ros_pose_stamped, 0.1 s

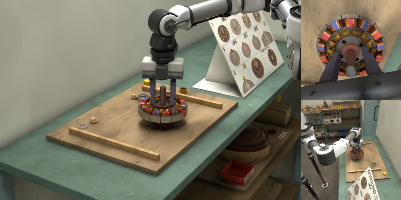R 640 4 92, 0 -1 -100, -91 -42 0, 42. Base. Camera -21 1125 656, 49 -78 -40, -85 -53 0
pose: {position: {x: 0.6399, y: 0.0035, z: 0.0922}, orientation: {x: 0.841, y: -0.540, z: 0.003, w: 0.001}}
gripper: {position: 0.0422}
base: {forward: 0.0000, left: 0.0000, turn_left: 0.000}

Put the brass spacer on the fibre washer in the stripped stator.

pose: {position: {x: 0.6437, y: -0.0095, z: 0.1021}, orientation: {x: 0.837, y: -0.548, z: 0.003, w: 0.001}}
